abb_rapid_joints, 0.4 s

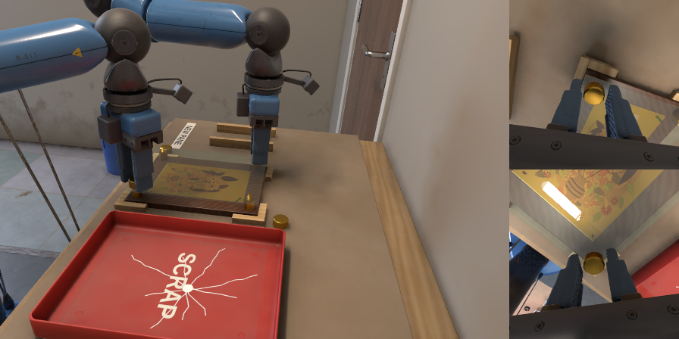R joints -26 -3 104 0 -101 153, 382 -69 64, 0 0 -100, 80 -60 0, 32. L joints -17 26 65 0 -91 -153, 570 68 64, 0 0 -100, 18 -98 0, 32. Torso joints 803. Base. Camera 622 -622 401, -8 88 -47, 99 11 5
T_ROB_R: MoveAbsJ [-26.0,-3.2,104.3,-0.1,-101.1,152.6], vmax, fine, tool0;
T_ROB_R: g_MoveTo 31.8;
T_ROB_L: MoveAbsJ [-16.7,26.2,65.0,0.0,-91.4,-152.7], vmax, fine, tool0;
T_ROB_L: g_MoveTo 31.5;
Set_torso [802.8];
Set_base [0.0,0.0,0.0];

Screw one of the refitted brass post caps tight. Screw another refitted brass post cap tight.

T_ROB_R: MoveAbsJ [-26.1,-3.3,104.5,-0.1,-101.2,115.7], vmax, fine, tool0;
T_ROB_L: MoveAbsJ [-16.7,26.1,65.3,0.1,-91.5,-115.2], vmax, fine, tool0;
Set_base [-0.1,0.1,0.0];
